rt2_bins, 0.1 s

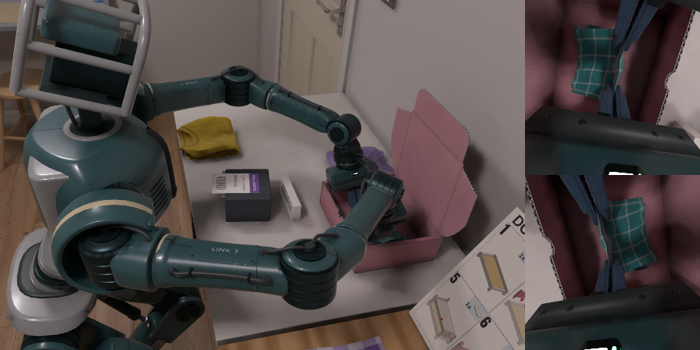R 594 -86 37, 18 31 -93, 98 0 19, 3. L 592 -4 40, 17 -33 -93, -98 -1 -18, 3. Base. Camera 137 -807 830, 20 76 -61, 97 -23 3

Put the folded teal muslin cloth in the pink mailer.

0 127 128 127 128 129 128 248 127 128 127 127 129 128 251 128 128 128
